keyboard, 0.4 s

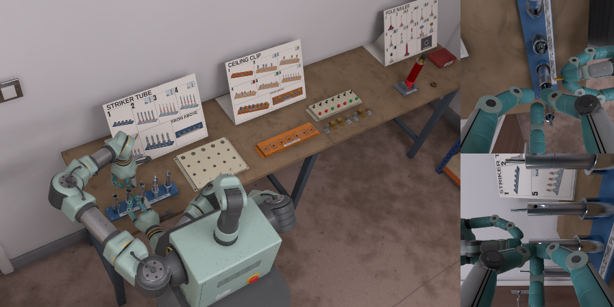R -182 1579 1008, -53 0 85, -43 86 -27, 0, tips 0 -9 146, 6 3 147, -8 4 146. L -220 1540 1047, 0 100 0, 80 0 -60, 10, tips 0 13 146, 11 -6 146, -11 -6 147. Base. Camera 1687, 9 78 62, 99 -11 0

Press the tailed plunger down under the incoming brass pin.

R> a2 w4 x1
